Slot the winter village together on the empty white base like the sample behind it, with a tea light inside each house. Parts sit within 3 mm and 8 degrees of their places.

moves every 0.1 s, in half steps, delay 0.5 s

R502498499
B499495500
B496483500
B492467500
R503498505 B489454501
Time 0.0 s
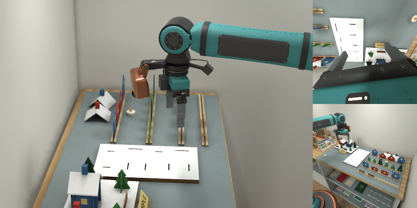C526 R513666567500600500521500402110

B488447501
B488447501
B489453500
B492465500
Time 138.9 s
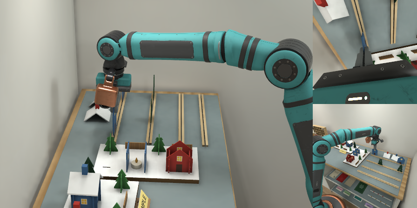C526 R466696639500600500599500488002

R527470441500544500500
R528472438500544500500
R528472438500544500500
R527474441498546501500
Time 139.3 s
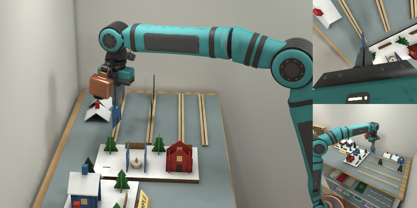C526 R469687631500600500592500462002

R529474440498546501500
R529476440498544501500
R528474438500544500500
R528476438500544500500
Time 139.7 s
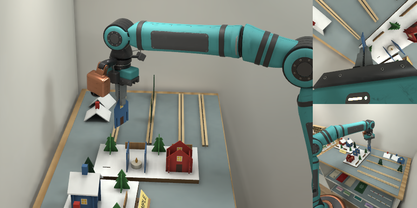C526 R473683621500600500579500438002

R528476438500544500500
R529478440500544500500
R529482440500544500500
R526492444500546500500
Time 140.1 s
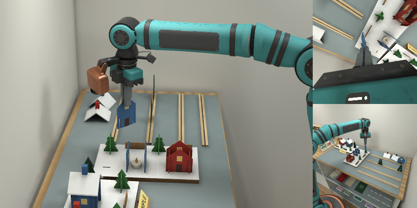C526 R478679611500600500559500419002

R523500450500544500500
R517512463500544500500
R512520474500542500500
R507526484498536501500
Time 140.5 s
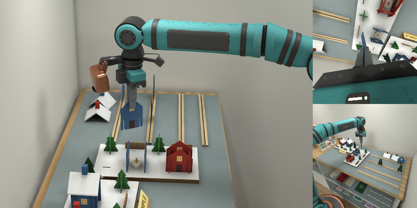C526 R483676601500600500535500406002

R505528492498528501500
R503520498
hold
hold
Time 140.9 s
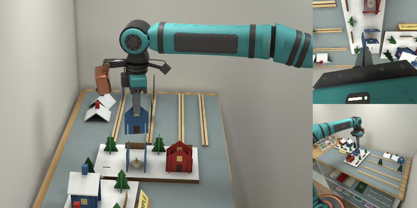C526 R486677593500600500508500400002

hold
hold
R502502499502502499500
R503506501
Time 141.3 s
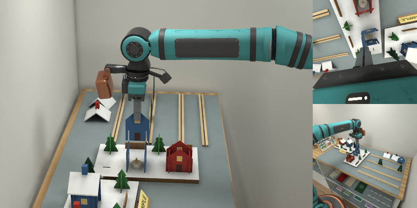C526 R486681593500600499496499400002

R503510501
R503510498
R503510498
R503510498
R502510499
R502510499
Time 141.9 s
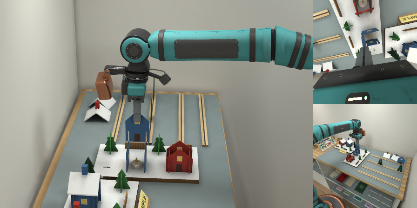C526 R486683593500600500495500400002

R502510499
R503512498
R503512498
R502512499
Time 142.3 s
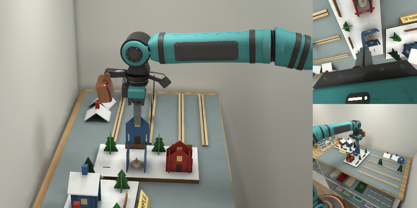C526 R486685593500600500495500400002

R502510499
R502510499
R503510498
R503510498
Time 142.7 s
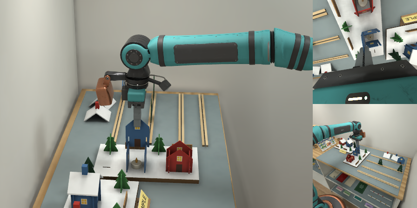C526 R486687593500600500495500400002

R502512499
R502512499
R502512499
R502510499
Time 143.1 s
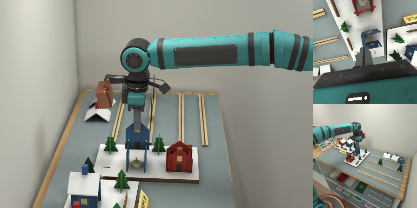C526 R486690593500600500495500400002

R502510499
R502510499
R503512498
R503510498
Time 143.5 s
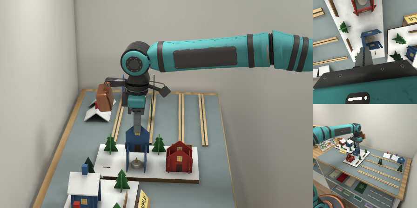C526 R486692593500600500495500400002

R503510498
R502510499
R502512499
R502512499
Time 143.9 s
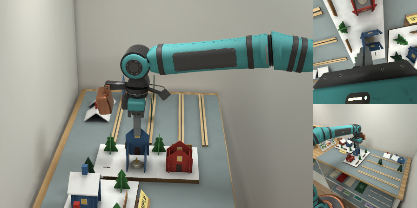C526 R486695593500600500495500400002

R502512499
R502510499
R502510499
R502510499
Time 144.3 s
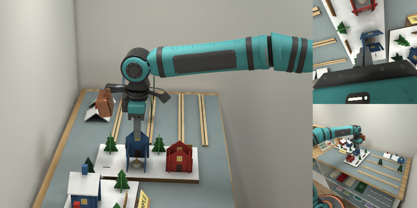C526 R486697593500600500495500400002

hold
R503502498
hold
hold
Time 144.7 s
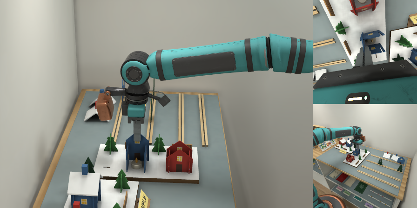C526 R486700593500600500495500400002

R502498499500500500512
hold
hold
hold
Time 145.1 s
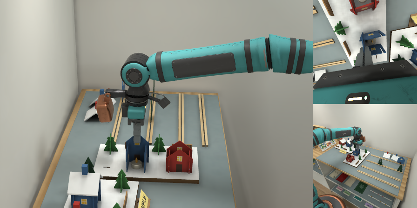C526 R486701593500600500495500400002

R503478498
R503442498
R501414513500492500500
R496404540500480500500
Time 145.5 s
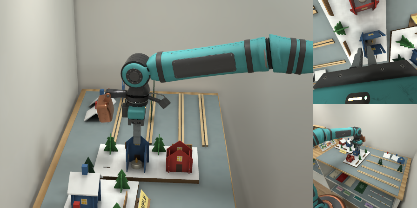C526 R486701593500600500495500400014

R493422572500468500500
R488450599500462500500
R487476616500458500510
R487492623500458500500
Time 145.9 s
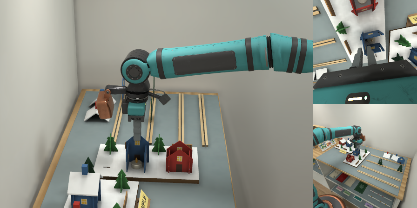C526 R486693593500600500496500400014

R485498624500460500500
R487498623501460502500
R487500623503460501500
R487500623503460501500
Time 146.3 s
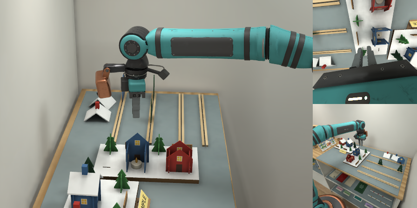C526 R484683608500600500517500401020

R487500623502460499500
R485500624500460500500
R487500623500460500500
R487500623500460500500
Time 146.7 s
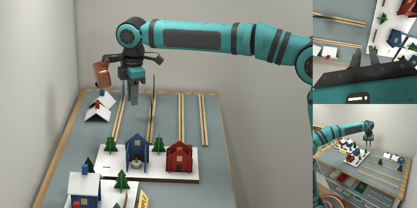C526 R481683630500600499541500409024

R487500623503460501500
R487500623503458501500
R485500624503460501500
R487500623500460500500
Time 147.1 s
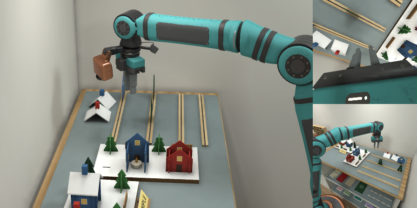C526 R478684653500600499562499422024

R487500623500460500500
R488500625502460499500
R487502623502460499500
R486506622502460499500
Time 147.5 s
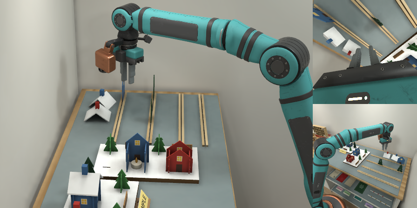C526 R475684674500600500580500440024

R487514612500460500500
R489526593501460502500
R494536567501462502500
R497538537503466501500
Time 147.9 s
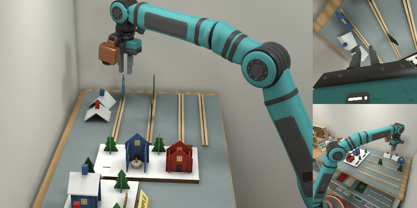C526 R472685697500600500592500461024

R501532516502474499500
hold
hold
hold
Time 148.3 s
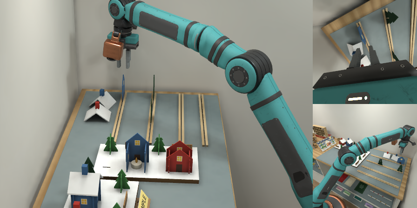C526 R469689714500600499599500484024

hold
hold
hold
hold
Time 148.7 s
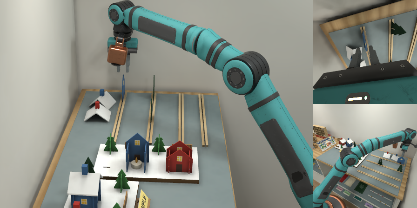C526 R469694716500600500600500496024

hold
R502514496
R502534496
R503550498
R503550498
R503536498
R502518499
R502506499
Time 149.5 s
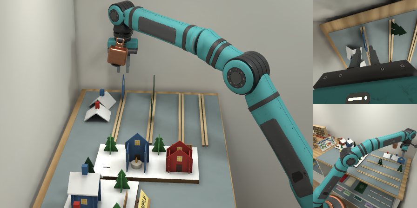C526 R469696716500600500600500496024

hold
R503498498500500500476
hold
hold
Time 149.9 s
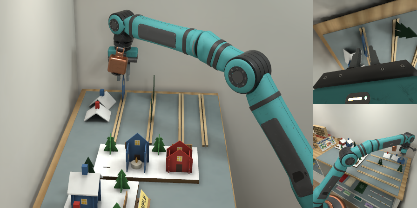C526 R469704716500600500600500496024

hold
R502490499
R502460499
R503426493500502500500
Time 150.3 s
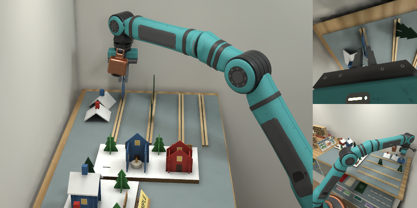C526 R469704716500600500600500496002

R505402471501514502500
R509402443501526502500
R512420408500536500500
R514444386500540500500
R516464373500540500500
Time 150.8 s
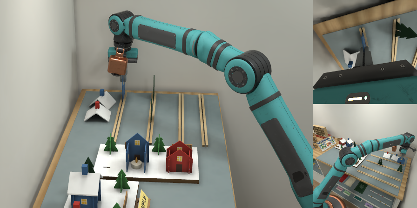C526 R469701716500600500600500496002

R518474369498540501500
R518478369498540501500
R517480367498540501500
R517480367500540500500
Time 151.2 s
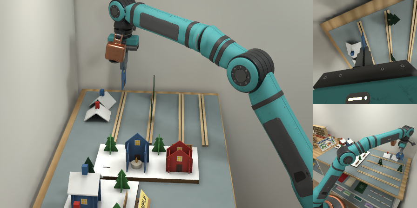C526 R470686706500600500598500480002

R517480367500540500500
R517480367500540500500
R518480369498540501500
R517478367498540501500
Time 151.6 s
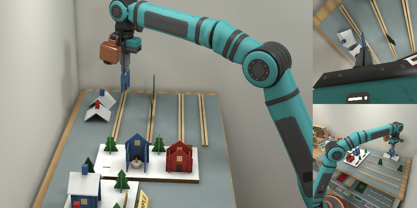C526 R473682683500600500590500456002

R517478367498540501500
R517478367500540500500
R517480367500540500500
R518480369498540501500
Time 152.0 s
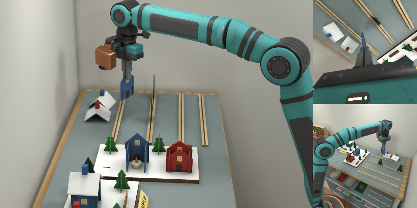C526 R476679660500600501577500436002

R518480369498540501500
R515480368498540501500
R517480367500540500500
R517480367500540500500
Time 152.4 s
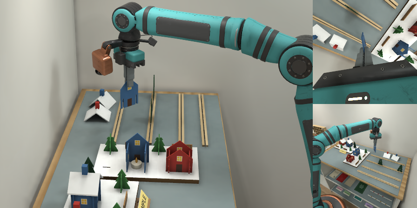C526 R479676637500600501558500419002

R517480367498540501500
R517488367498540501500
R516500373498538501500
R513524398500536500500
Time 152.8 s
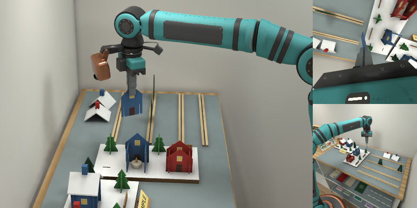C526 R481673614500600500537500407002

R511546430500532500500
R506558464498522501500
R503552486498510501500
R502530496
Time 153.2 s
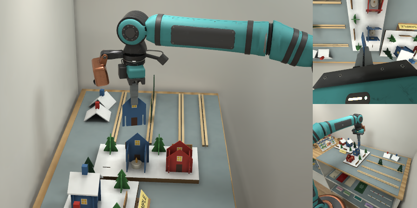C526 R484670591500600500513500401002

hold
hold
R502498499
hold
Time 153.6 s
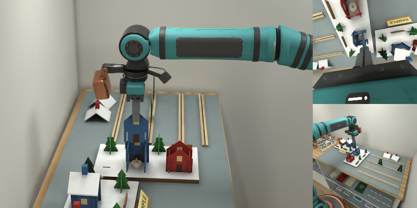C526 R486678580500600500496500400002

hold
hold
R504500500
R503504501
R503508501
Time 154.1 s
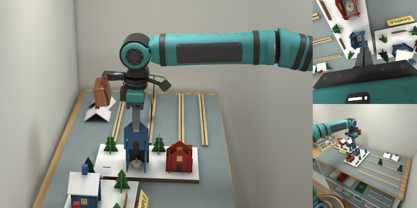C526 R486681579500600500495500400002

R502510499
R503510498
R503510498
R502510499
R502512499
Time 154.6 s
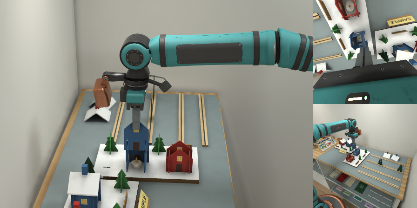C526 R486682580500600500495500400002

R502512499
R502512499
R502510499
R502510499
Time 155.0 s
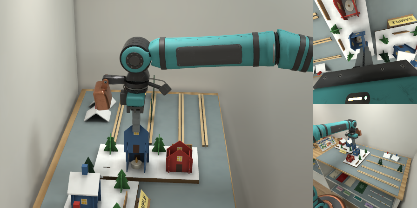C526 R486684580500600500495500400002

R502510499
R503512498
R503512498
R504512500
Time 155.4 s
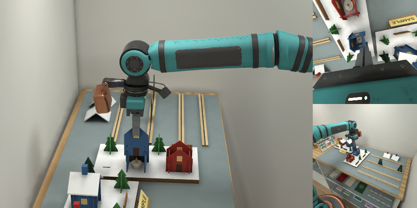C526 R486687580500600500495500400002

R503510501
R502510499
R502510499
R502512499
